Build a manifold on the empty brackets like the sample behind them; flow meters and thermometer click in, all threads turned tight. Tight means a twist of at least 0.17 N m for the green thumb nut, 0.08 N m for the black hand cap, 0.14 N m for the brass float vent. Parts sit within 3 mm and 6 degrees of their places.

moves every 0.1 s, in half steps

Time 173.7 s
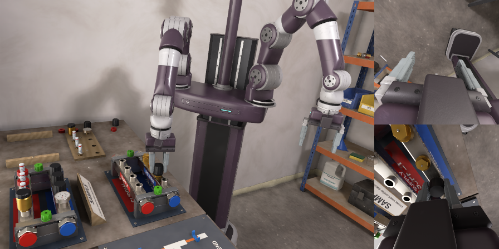C521 R490626464500600500598500519034e494516508 L625595470500600500407500535094e603482506

hold
hold
hold
R500498504500492500500
R500498504500452500500
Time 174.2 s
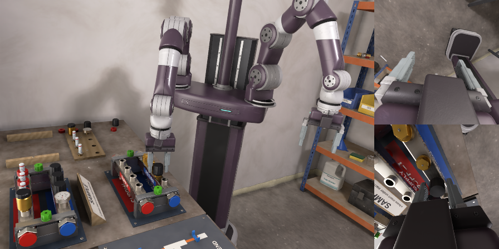C521 R490626464500600500598500521044e494516508 L625595470500600500407500535094e603482506

R498498502498410500500
R498500502498388500500
R498500502500386500500
R500498502500386500500
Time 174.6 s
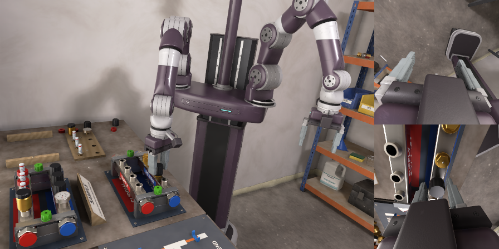C521 R490627464500600500555500583044e494516508 L625595470500600500407500535094e603482506

R500498502500388500500
R498498504500388500500
R498498504500386500500e501504506 Le500498500
R498498502500386500500
